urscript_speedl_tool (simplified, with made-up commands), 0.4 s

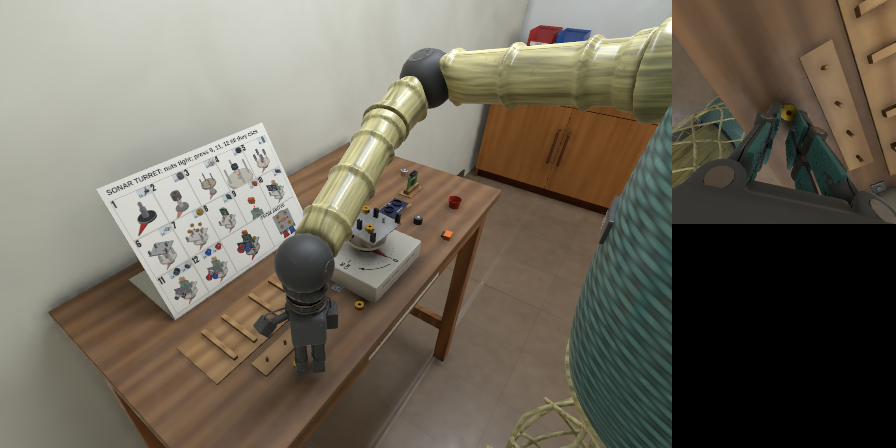R -48 613 423, -1 100 0, -13 0 99, 18. Base. Camera 648, 0 59 81, 100 0 0

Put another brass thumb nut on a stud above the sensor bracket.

speedl(in_tool([-0.042, 0.119, -0.162, 0.00, 0.00, -0.64]), a=5)
rq_move(255)
set_base([0.000, 0.000, 0.000])
